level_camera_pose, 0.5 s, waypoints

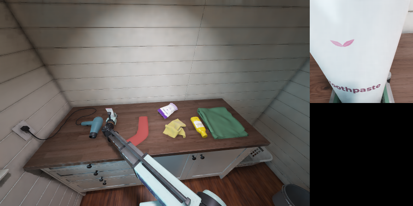R -393 695 739, -10 14 98, 99 1 10, 21. Base. Head -6 37. Camera 734, 0 60 80, 100 0 0
R402674435490514598599501510021 B500500500 E500500

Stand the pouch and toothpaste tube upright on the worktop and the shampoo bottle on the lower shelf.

R402674435490515598600501510059 B499500500 E499500
